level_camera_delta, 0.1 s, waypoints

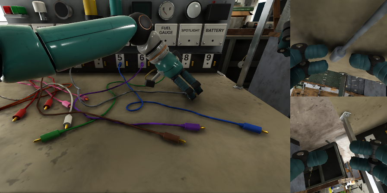R 344 61 314, 0 74 67, -93 -25 28, 26, tips 0 -22 130, 12 21 131, -12 21 131. L 140 186 362, 67 74 -1, -17 16 97, 25, tips 0 22 130, 12 -21 129, -12 -20 131. Base. Head 0 29. Camera 192, 0 48 88, 100 0 0

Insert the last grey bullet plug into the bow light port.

R500500500500500500501t500500500i500500500m500501500 L499503500500499500499t500498500i500502502m500503500 B500500500 E499499
